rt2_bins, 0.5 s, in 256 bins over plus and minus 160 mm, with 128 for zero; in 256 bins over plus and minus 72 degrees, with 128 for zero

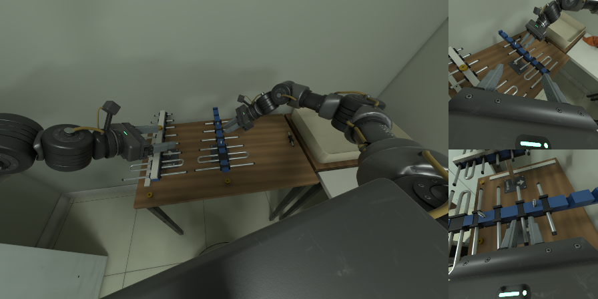R 609 -223 151, 19 78 -60, 98 -22 2, 22. L 489 36 320, 36 -77 -53, -90 -43 0, 80. Base. Head -21 53. Camera 120 -26 684, 57 -21 -80, -35 -94 0

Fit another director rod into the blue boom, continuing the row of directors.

0 120 106 156 129 128 106 189 128 128 128 128 128 128 69 128 128 128 128 128
